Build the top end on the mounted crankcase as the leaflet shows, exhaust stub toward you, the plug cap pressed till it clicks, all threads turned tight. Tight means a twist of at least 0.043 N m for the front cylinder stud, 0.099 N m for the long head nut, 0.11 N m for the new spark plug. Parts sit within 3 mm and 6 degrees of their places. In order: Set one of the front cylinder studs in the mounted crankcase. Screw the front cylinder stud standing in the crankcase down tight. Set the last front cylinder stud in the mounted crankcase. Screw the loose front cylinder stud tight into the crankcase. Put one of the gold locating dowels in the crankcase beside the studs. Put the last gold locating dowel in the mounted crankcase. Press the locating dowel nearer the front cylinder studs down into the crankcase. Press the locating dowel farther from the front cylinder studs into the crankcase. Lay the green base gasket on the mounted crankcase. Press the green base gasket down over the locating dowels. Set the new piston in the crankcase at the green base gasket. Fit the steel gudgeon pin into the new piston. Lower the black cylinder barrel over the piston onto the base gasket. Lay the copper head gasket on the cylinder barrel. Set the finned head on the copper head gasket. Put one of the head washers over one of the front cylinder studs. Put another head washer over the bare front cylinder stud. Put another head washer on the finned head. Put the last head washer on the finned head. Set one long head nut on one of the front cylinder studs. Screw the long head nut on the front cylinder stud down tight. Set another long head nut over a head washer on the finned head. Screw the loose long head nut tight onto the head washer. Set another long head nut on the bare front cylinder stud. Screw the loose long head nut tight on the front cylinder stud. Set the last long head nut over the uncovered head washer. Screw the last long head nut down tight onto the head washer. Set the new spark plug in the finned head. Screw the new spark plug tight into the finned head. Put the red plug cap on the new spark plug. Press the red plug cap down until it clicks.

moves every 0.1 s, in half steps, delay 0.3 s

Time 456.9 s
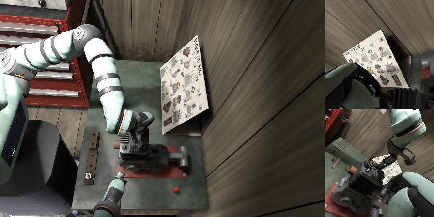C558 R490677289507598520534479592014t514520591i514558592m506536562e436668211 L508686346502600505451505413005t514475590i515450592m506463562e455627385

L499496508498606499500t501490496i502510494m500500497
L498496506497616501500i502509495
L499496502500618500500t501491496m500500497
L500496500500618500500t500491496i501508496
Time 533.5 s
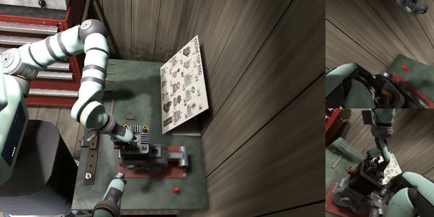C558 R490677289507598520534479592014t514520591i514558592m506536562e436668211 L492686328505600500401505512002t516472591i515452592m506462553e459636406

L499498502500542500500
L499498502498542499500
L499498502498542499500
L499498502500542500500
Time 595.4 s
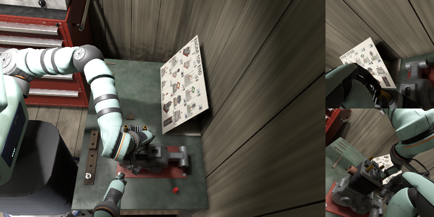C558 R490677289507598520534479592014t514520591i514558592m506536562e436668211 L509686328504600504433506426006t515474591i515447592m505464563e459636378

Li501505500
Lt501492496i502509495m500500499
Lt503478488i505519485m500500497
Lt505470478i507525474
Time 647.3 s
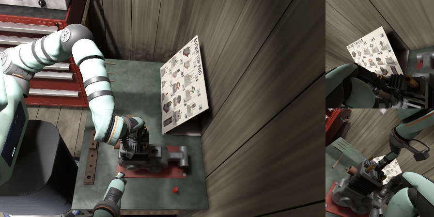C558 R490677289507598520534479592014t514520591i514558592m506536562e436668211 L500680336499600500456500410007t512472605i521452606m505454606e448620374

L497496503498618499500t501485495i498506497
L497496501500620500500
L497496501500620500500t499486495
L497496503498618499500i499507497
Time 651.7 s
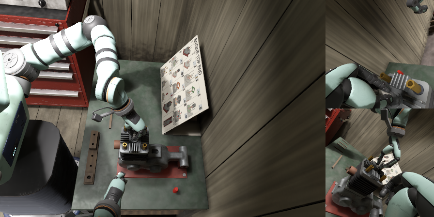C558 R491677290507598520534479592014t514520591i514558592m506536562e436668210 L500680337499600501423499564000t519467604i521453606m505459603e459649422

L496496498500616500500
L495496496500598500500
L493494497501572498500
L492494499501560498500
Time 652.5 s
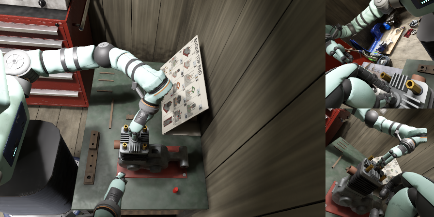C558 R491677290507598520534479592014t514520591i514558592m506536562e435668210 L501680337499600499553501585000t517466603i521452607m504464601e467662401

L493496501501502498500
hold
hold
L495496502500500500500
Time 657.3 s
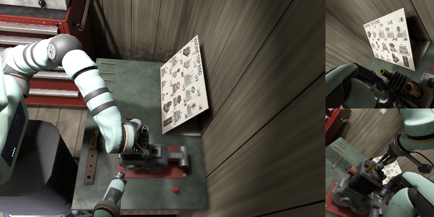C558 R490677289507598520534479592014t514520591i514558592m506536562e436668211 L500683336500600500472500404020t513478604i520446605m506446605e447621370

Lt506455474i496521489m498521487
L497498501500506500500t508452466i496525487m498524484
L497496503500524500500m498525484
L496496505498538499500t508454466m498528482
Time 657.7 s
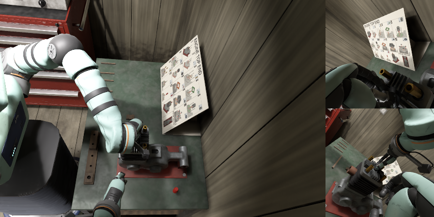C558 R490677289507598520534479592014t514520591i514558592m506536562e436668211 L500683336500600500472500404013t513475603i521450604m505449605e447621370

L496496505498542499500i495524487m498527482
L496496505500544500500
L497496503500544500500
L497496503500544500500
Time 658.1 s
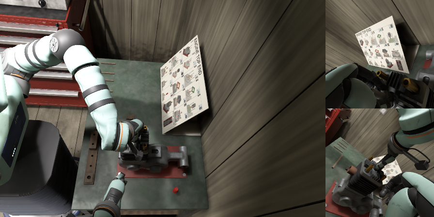C558 R490677289507598520534479592014t514520591i514558592m506536562e436668211 L500683336500600500450500414011t517473603i520450604m504450604e448620377

L497496501500544500500t499456467i495526486m499524484
L497494501498536499500
L496494498498518499500t494459468
L496494498
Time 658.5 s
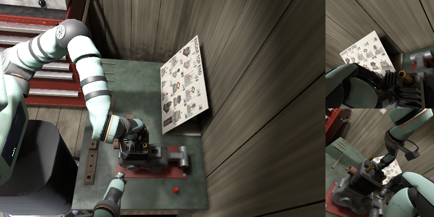C558 R490677290507598520534479592014t514520591i514558592m506536562e436668211 L500684337500600501424500435006t525470602i520450604m504453604e450620387

Lt492459468
hold
L497496501500500500500t491460468m499521484
hold
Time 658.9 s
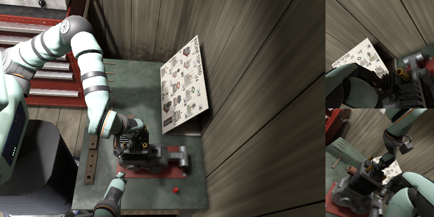C558 R490677290507598520534479592014t514520591i514558592m506536562e436668211 L500684337500600501419501441005t526469602i520450604m504454604e451621389

hold
hold
L497498501500500500500
hold
hold
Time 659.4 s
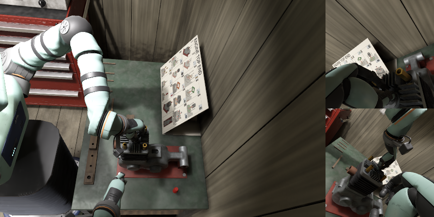C558 R490677289507598520534479592014t514520591i514558592m506536562e436668211 L500684337501600501419501442005t526469602i520450604m504454604e451621389

hold
Lt493462473i496521489m500518487
Lt496485494i498509497m500507496
Lt500501500i500499500m500499500
hold
Lt499502500i501499500m500498500
Lt499502500i500499500m500498500
Lt496506501i500495500m500493500
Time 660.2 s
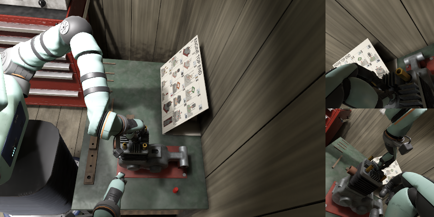C558 R490677290507598520534479592014t514520591i514558592m506536562e436668211 L500684337501600502419502442007t527470602i520448605m504453604e451621389

L497496503t491512502i500489500m501487501
Lt488512502i500491500m501485501
L498496504t490507502i500495501m502492501
Li500499501m501498501
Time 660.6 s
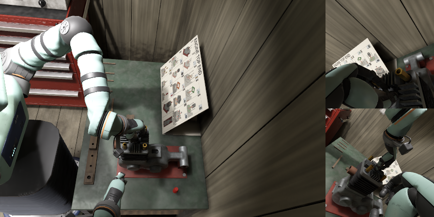C558 R490677289507598520534479592014t514520591i514558592m506536562e436668211 L500684336500600501419501442015t525474602i520445605m504448604e451621389

Lt497500500m501501500
L497498501500502500500t497500500m500501500
L497498501497522501500t498500500
L497498501497540501500
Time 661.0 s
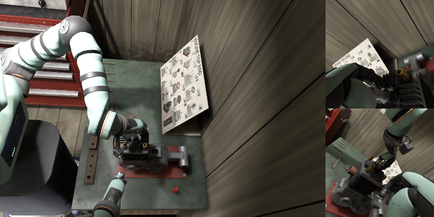C558 R490677289507598520534479592014t514520591i514558592m506536562e436668211 L500683337501600501419501442032t515483605i520439606m505438605e451621389

L497498501497532501500
hold
L497498501500502500500
hold
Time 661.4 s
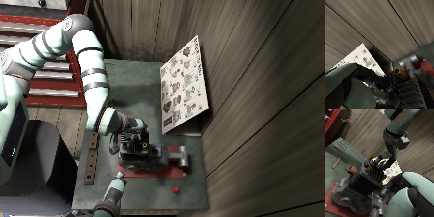C558 R490677289507598520534479592014t514520591i514558592m506536562e436668211 L500683336500600500410500457031t513483605i520439606m505439605e453623396

hold
hold
hold
hold
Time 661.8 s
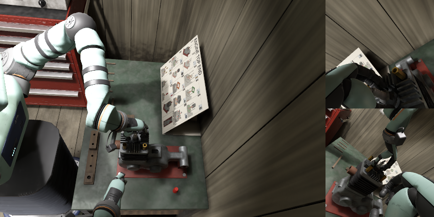C558 R490677289507598520534479592014t514520591i514558592m506536562e436668211 L500683336500600500408500460031t513483605i520439606m505439605e453623396

hold
hold
L497500501
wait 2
Lt500495500i500507500m500505500
hold
Lt500495500m500505500
Lt500495500i499508499m500505500
Lt500496500i500508499m500505500
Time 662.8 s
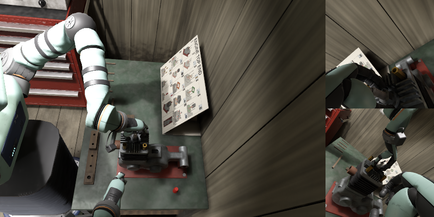C558 R490677289507598520534479592014t514520591i514558592m506536562e436668211 L500683336500600500408500460028t513481605i520441606m505441605e453623396

Lt500496500i500502500m500505500
L497496503t500493498i499505499m500504499
Lt503471487i497516493m499513493
Lt507455471i495526487m499522486
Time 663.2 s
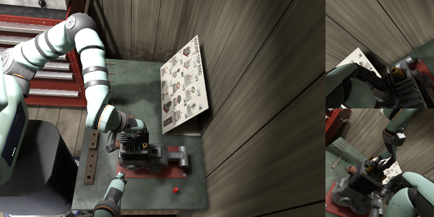C558 R490677289507598520534479592014t514520591i514558592m506536562e436668211 L500684336500600500408500460017t513477605i521447606m505447606e453623396

Lt506457472m499521487
L498496504500506500500t506461477i495522490m500519490
L500496504500516500500t507459472i494525487m500520488
L500494504500524500500t508456467i493527485m500522486
L501494503500528500500t507455465i493528484m500523486
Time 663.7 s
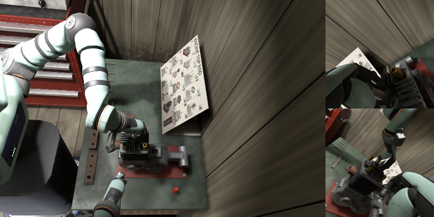C558 R490676289507598520534479592014t514520591i514558592m506536562e436668211 L500684336500600500408500460011t513473604i522448605m503449604e453624397

L499496502500522500500
L500494500498512499500i493529484
Li493530483m500521487
hold
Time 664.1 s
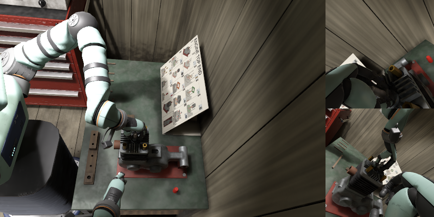C558 R490676290507598520534479592014t514520591i514558592m506536562e436668211 L500684337500600500403500477010t517472604i522448605m504451604e454626402

hold
L500494500500506500500t503457468i494529484m500519488
L502494501500512500500t501461474i494526487m501517490
L502494501501512498500t499463478i495523489m501515492
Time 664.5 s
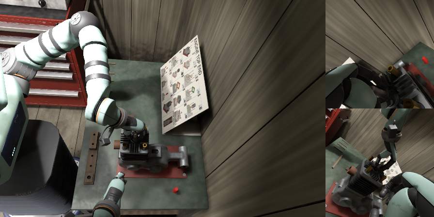C558 R490676290507598520534479592014t514520591i514558592m506536562e436668211 L500684336500600500402500480010t517472603i521448605m503451604e454627403

L500494500501514498500t498465480m501513493
L500494500500514500500t497467481m501512493
L502494501500514500500t497468483i495522490
Lt496468483i495521490m500511494
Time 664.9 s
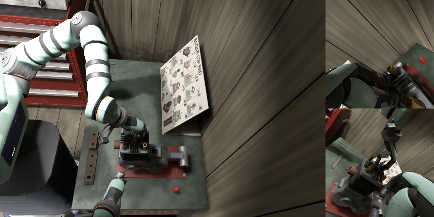C558 R490676290507598520534479592014t514520591i514558592m506536562e436668211 L500684336500600500401500487010t517472603i521448605m502451604e455628405

L500494500t496469484i495520491
Lt496470484
Lt496470485
L500494500498504499500
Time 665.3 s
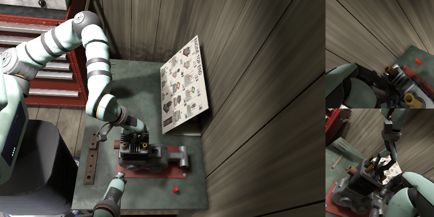C558 R490676290507598520534479592014t514520591i514558592m506536562e436668211 L500684336500600500400500495010t516473604i523449605m503451604e455629407

L500494500500512500500i494518492m501511495
L500494500500520500500
L498494499500524500500
L498496499500526500500
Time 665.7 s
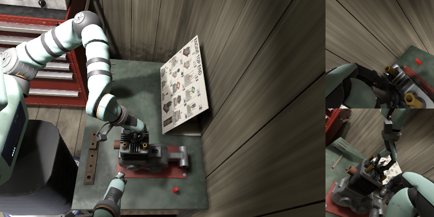C558 R490677290507598520534479592014t514520591i514558592m506536562e436668211 L500684337500600500400500496011t516473604i523449605m504450604e455630408

L498494506499526497500t497470485
L498494506498524499500
L499494506500516500500
hold
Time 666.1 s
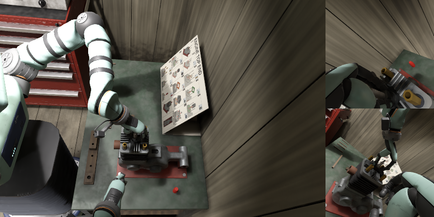C558 R490677289507598520534479592014t514520591i514558592m506536562e436668211 L500684336500600500401500514013t514474604i519449605m507448605e456634412

hold
hold
L498496506498510499500
L498496506498518499500t495470485i499517493m498513494
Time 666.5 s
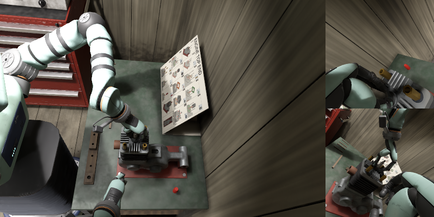C558 R490677289507598520534479592014t514520591i514558592m506536562e436668211 L500684336500600500403500523013t515474604i519449605m507448605e456635414

L498496506500522500500
L498496506500522500500
L500496504500522500500
L499494506500522500500t494471486i495514494m499514493
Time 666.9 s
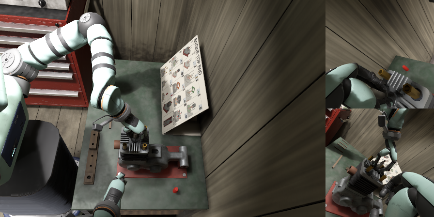C558 R490677289507598520534479592014t514520591i514558592m506536562e436668211 L500684336500600500405500531012t515473604i521450605m506448605e456637416

L499494506500514500500
hold
hold
L497498503500500500500
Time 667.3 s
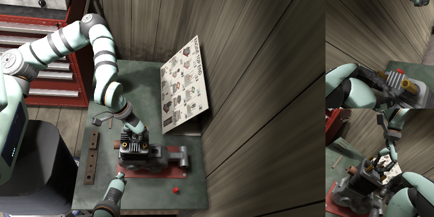C558 R490677289507598520534479592014t514520591i514558592m506536562e436668211 L500684336500600500410500545011t517473604i523450605m505448605e457640418

Lt492471485
L498496504
hold
L497496503500500500500
Lt491472486m500514493
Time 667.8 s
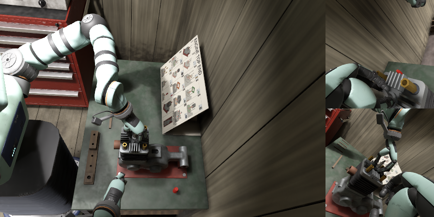C558 R490677289507598520534479592014t514520591i514558592m506536562e436668211 L500684336500600500410500544011t516473604i522450605m505448605e457640418

hold
hold
R499500502t500499500i500501500 Lt493472486m499513493
R515518506497506501500t499496500i499505500 Lt494486495i497507497m500507497
R534538512497512503500 L497492503t500501500i500499500m500501500
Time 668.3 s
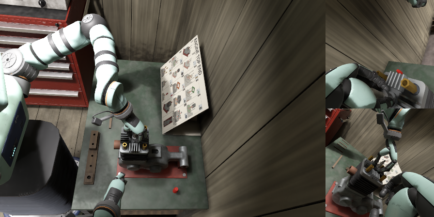C558 R490677289507598520534479592014t514520591i514558592m506536562e436668211 L500684336500600500410500544011t516473604i522450605m505448605e457640418

R552558520497518503500 L498472504500504500500m501499500
R565572521494524504500t500498500 L500446504498506499500t500502500i501499500m500499500
R568576523492526503500 L498430506t499501500i500498500m500498500
R570578524492524503500 L495430507499504497500t498507500i500492500m500493500
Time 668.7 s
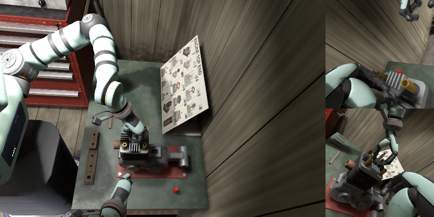C558 R498685291506598518542481589020t513517591i514563592m506536562e440672213 L500682336500600500411499545014t517475604i522449605m505447606e457639418

R571580522494524504500 L492440518498514495500t497508500i499491500m500493500
R571580522494526504500 L489454536496526494500i498493500
R570580524493526501500 L481488570492536494500i498496500m500497500
R572580525493526501500 L472516601490540493500
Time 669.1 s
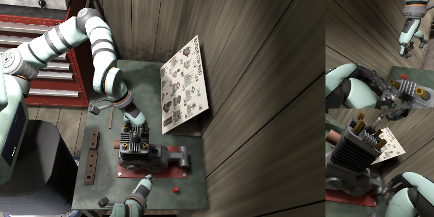C558 R514703296504599512558488580021t513516591i514563592m506536562e449680222 L500668338502600499414502550024t515479604i522443605m505442605e453635420

R572578525492526503500 L468528615491540492500
R570578524492526503500 L465530616491542492500t499500501
R569578521493524501500 L467530612491542492500
R566574518493524501500 L470528605492538494500
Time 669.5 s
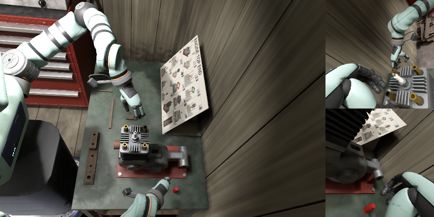C558 R530722300502600506573494568021t513516591i514563592m506536562e457688234 L495669357507599491432511572031t514482604i520439605m505439605e444646441

R554560512495520502500 L474522585493532495500
R539542510496514500500 L480516561495524496500
R520522504 L488508532498514499500
hold
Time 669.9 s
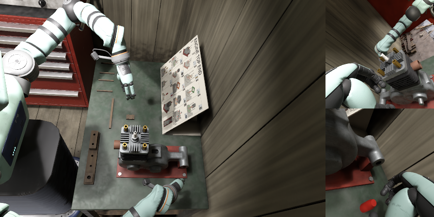C558 R544738304500600501583500556021t513516591i514563592m506536562e464693250 L489675379509598482455520587031t513482605i520439605m505439605e426655457

R499496497501502498500
R497496497
hold
hold
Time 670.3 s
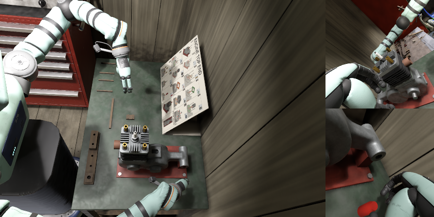C558 R547741305500600500585500553021t513516591i514563592m506536562e465694254 L488677383509598481461521590031t513482605i520439605m505439605e423656459

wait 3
L498496495
hold
hold
R496496498
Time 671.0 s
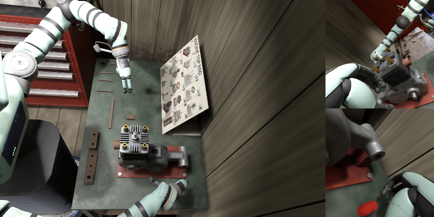C558 R547741305500600500585500553021t513516591i514563592m506536562e465694254 L488677383508598481461521590031t513482605i520439605m505439605e424656459

hold
R498504499
R499524497
R499534497
R498530499
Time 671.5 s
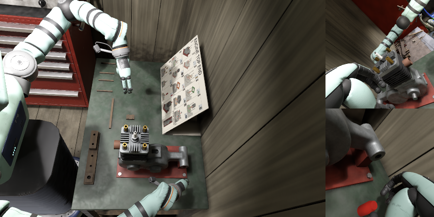C558 R547741305500600500585500553021t513516591i514563592m506536562e465694254 L488676382508598481461521590031t513482605i520439605m505439605e424656459

R498520499
hold
hold
Rt500503500i500497500
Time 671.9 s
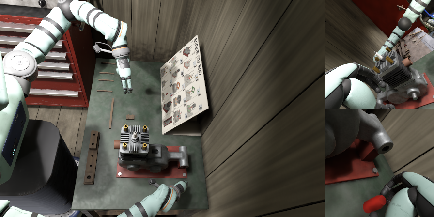C558 R547748305500600500585500553021t513516591i514563592m506536562e464697256 L488677382508598481461521590031t513482605i520439605m505439605e424656459

Rt501505500i501495500
Ri501495500
Ri501495500
Rt500502500i500495500
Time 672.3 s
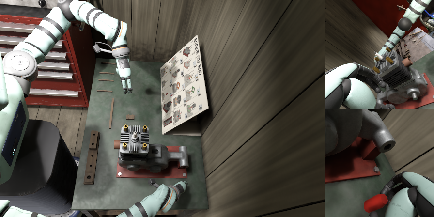C558 R547749305500600500585500553018t513518591i514561592m506536562e464697256 L488676382508598481461521590031t513482605i520439605m505439605e424656459

Ri500495500
Rt500502500i500495500
Rt501503500i501495500
Rt501504500i501495500
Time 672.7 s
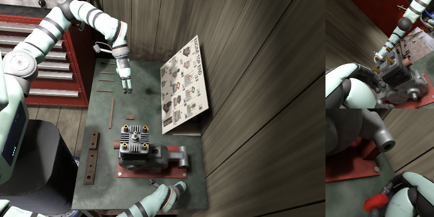C558 R547749305500600500585500553012t514522591i514555592m506536562e464697256 L488677382508598481461521590031t513482605i520439605m505439605e424656459

hold
Rt500501499i500498499
Rt500503498i500496498m500500498
Rt500504497i501495497m500500497
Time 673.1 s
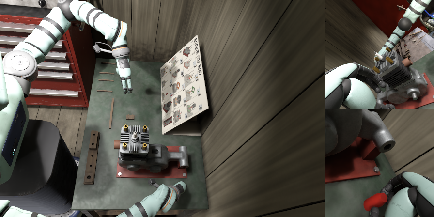C558 R547749305500600500585500553006t515524591i515550592m506536562e464697256 L488677382508598481461521590031t513482605i520439605m505439605e424656459

hold
Rt501505498i501495498m500500497
Rm500500497
hold
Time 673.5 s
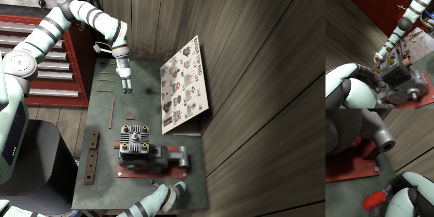C558 R547749305500600500585500553005t515526590i516549591m506536559e464697256 L488677382508598481461521590031t513482605i520439605m505439605e424656459

R496494500t500505499i501494498m500500497
R489468504500498500500
R480436511500496500500
R466410518500492500500t500506498i501494497m500500498
